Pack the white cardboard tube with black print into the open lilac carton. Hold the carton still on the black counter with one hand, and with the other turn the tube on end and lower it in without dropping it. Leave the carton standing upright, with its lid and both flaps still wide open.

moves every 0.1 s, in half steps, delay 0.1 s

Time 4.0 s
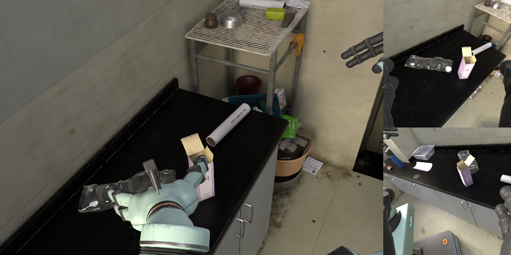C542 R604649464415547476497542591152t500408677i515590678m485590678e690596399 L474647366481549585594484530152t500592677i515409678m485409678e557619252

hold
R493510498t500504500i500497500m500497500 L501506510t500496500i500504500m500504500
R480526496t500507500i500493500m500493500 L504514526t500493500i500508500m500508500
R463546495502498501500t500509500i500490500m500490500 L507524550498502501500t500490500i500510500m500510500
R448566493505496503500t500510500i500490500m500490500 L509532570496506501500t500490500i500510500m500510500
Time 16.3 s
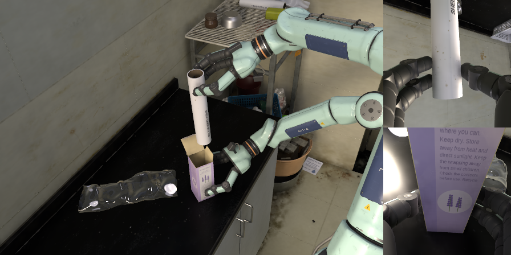C542 R494753454417539461457500590060t500458677i515541678m485541678e613675443 L494656457414551500501503400037t500530675i515471678m485471677e596607381

Rt500501500i500495500m500495500 L496520480
Rt500503500i500499500m500499500
Rt500506498i500497499m500497499
Rm500498499
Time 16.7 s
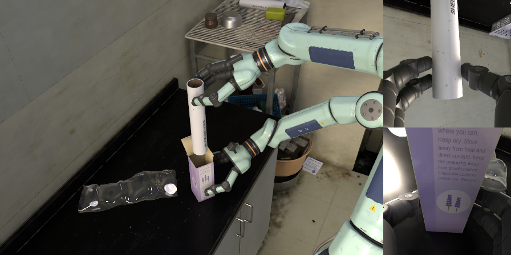C542 R494753454417539461458500591057t500459677i515539678m485539678e614674443 L494660453412548500501501400037t500530675i515471678m485471677e600608379

Rt500506499i500496499m500496499 L500502500
L500506500
L500512500
L500520500
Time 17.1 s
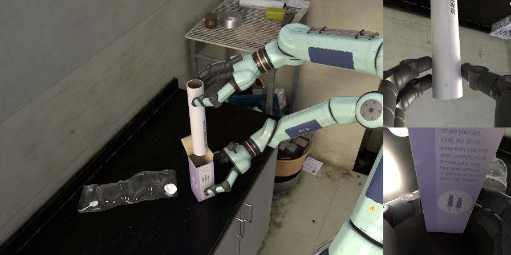C542 R494753454417539461458500591056t500461676i515539678m485539678e614674443 L494661453413549500501501400037t500530675i515471678m485471677e600609379

L500526500
L500528500
L500530500
L502532499
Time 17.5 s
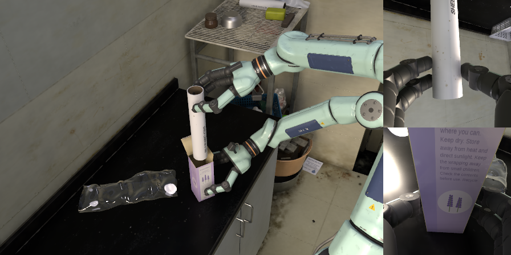C542 R494753454417539461458500591056t500461677i515539678m485539678e614674443 L494666453413548500501501400037t500530675i515471678m485471677e601610381

L502534499
L500538500
L500546500
L500560500
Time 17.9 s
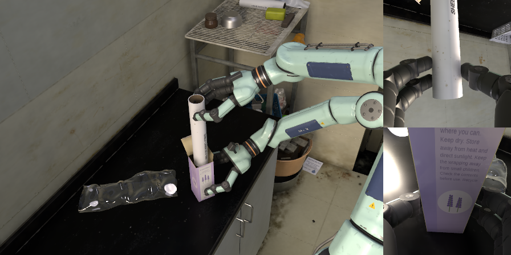C542 R494753454417539461458500591056t500461677i515539678m485539678e614674443 L494674453413548500501501400037t500530675i515471678m485471677e603613384

L500570500
L500576500
L500576500
L502576499
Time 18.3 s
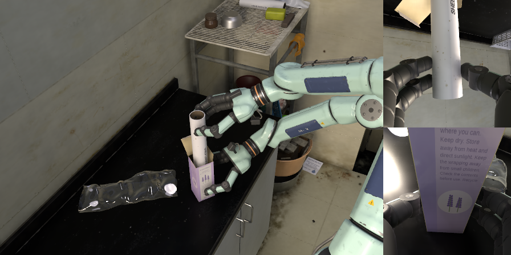C542 R494753454417539461458500591056t500461677i515539678m485539678e614674443 L494689453412548499501501400037t500530675i515471678m485471677e605619389

L501574498
L502566499
L500554500
L500540500
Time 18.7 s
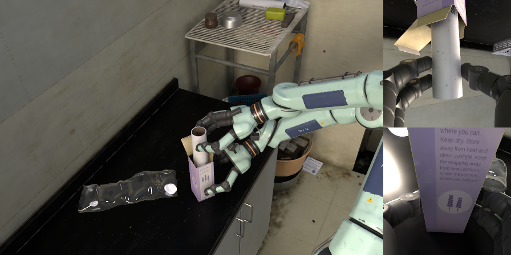C542 R494753454417539461458500591056t500461677i515539678m485539678e614674443 L494705453412548499501501400037t500530675i515471678m485471677e608628395

L500530500
L502516499
hold
hold
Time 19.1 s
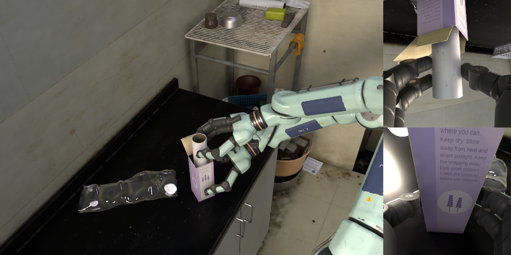C542 R494753454417539461458500591056t500461677i515539678m485539678e614674443 L494710453413548500501501400037t500530675i515471678m485471677e608632398

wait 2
L500500500
L500504500t500474491i500524491m500523492
L500510500
L500512500
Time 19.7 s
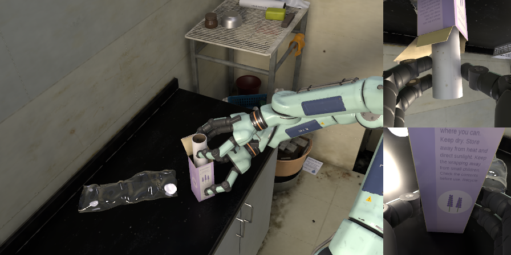C542 R494753454417539461458500591056t500461677i515539678m485539678e614674443 L494710453413549500501501400037t500530675i515471677m485471677e608632398

L500500500
hold
hold
hold
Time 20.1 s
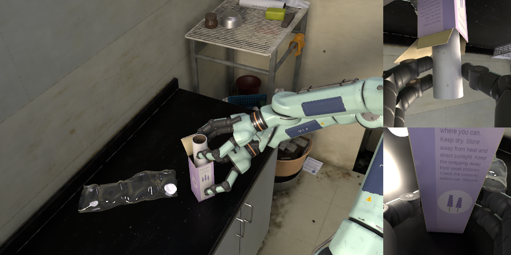C542 R494753454417539461458500591056t500461677i515539678m485539678e614674443 L494711453413549500501501400037t500530676i515471677m485471677e608632398

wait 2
Lt500475491i500520493m500520493
Lt500489497i500509498m500509498
Lt500501500i500500501m500500501
Li500499500m500499500
hold
Lt500500499i500500499m500500499
Lt500501500i500499500m500499500
Lt500505500i500494500m500494500
Lt500507500i500492500m500492500
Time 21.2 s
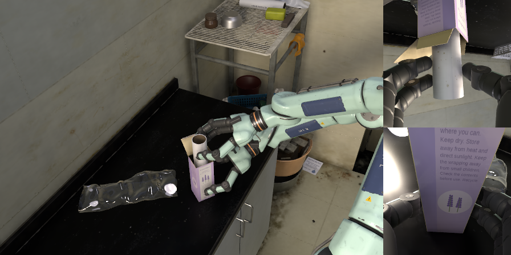C542 R494753454417539461458500591056t500461677i515539678m485539678e614674443 L494711453413549500501501400042t500534676i515469677m485469677e608632398

Lt500505500i500494500m500495500
Lt500501501i500498501
Rt500502500i500498500m500498500 L504490499t500503501i500497501m500497501
Rt500499500i500501500m500501500 L510478499t500506500i500494500m500493500
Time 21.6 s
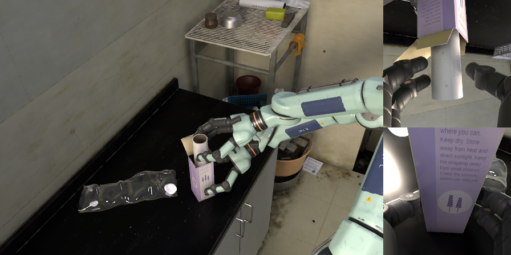C542 R494753454417539461458500591056t500461677i515539678m485539678e614674443 L494711453413549500501501400055t500539676i515462678m485462678e608632399

L521462500t500509500i500492500m500491500
Rt500499500i500501500m500501500 L530450501
Rt500499500i500501500m500501500 L542444500
Rt500498500i500502500m500502500 L551442501t500501500
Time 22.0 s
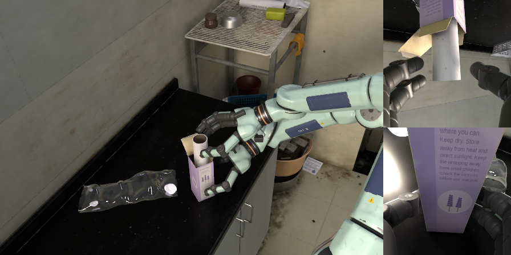C542 R494753454417539461458500591059t500459677i515540678m485540678e614674443 L498704453413549500501501400070t500547677i515455678m485454678e609628394

Rt500494500i500506500m500506500 L552446501
Rt500491500i500509500m500509500 L551452501
R510498505t500489500i500511500m500511500 L544464499
R522492510t500490500i500509500m500510500 L534474500
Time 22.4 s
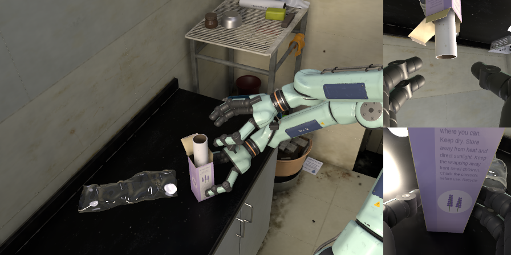C542 R494753454417539461458500591070t500453677i515546678m485545678e614674443 L509692453413549500501501400072t500548677i515454678m485453678e613622385

R539486519m500506500 L521486500
R554480525
R566472532
R570468531
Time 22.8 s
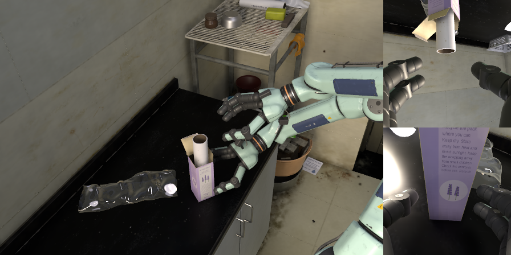C542 R501750458416539461458500591088t500444677i515554678m485554678e620670446 L513689453413549500501501400072t500548677i515454678m485453678e614620382

R566466530
R561464529
R549468525
R537476518
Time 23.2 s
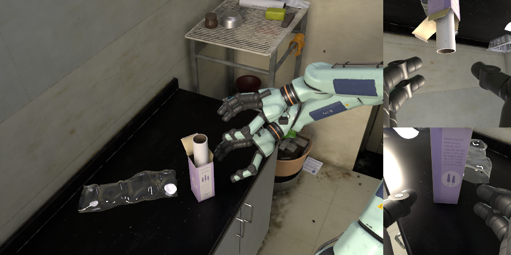C542 R516743464416539461458500591088t500444677i515554678m485555678e631662450 L513689453413549500501501400072t500548677i515454678m485453678e614620382

R519486509
hold
hold
R500500500
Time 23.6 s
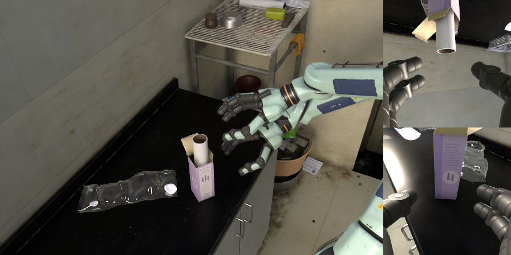C542 R521740467417539461458500591088t500444677i515554678m485555678e635659450 L513689453413549500501501400072t500548677i515454678m485453678e614620382

hold
hold
hold
hold
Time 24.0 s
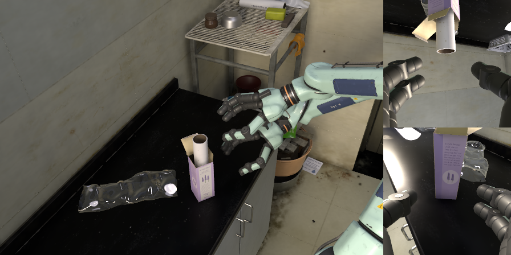C542 R521740467417539461458500591088t500444677i515554678m485555678e635659450 L513689453413549500501501400072t500548677i515454678m485453678e614620382

hold
hold
hold
hold
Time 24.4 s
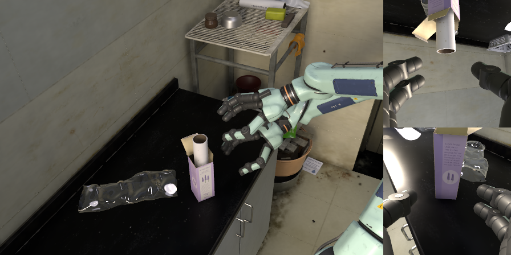C542 R521740467417539461458500591088t500444677i515554678m485555678e635659450 L513689453413549500501501400072t500548677i515454678m485453678e614620382

done
